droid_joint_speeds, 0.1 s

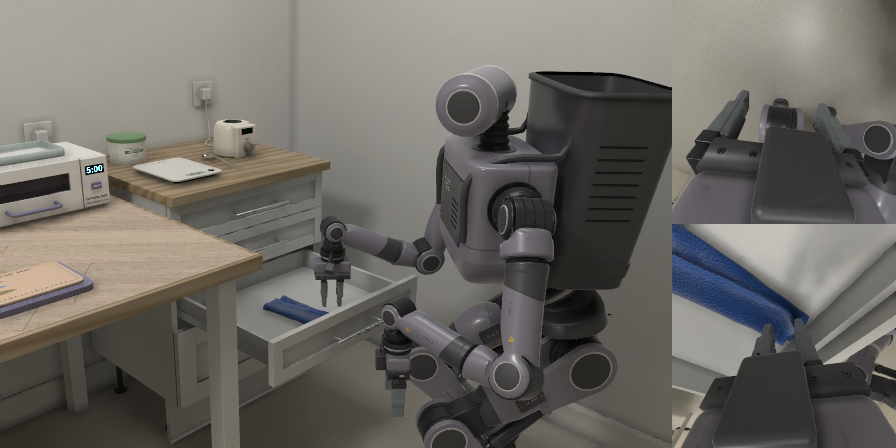R joints 14 6 -11 101 9 -114 100, 405 -218 504, 0 0 -100, -100 -6 0, 30. L joints 4 30 -41 118 25 -99 49, 278 179 455, 0 0 -100, 0 -100 0, 94. Torso joints 119. Camera 484 1511 1324, -5 -94 -33, -100 4 2

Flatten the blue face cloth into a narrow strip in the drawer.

[0.03, 0.02, 0.04, 0.07, 0.02, -0.10, -0.02, 0.68, 0.00, 0.00, 0.00, 0.00, 0.00, 0.00, 0.00, 0.00, 0.000]
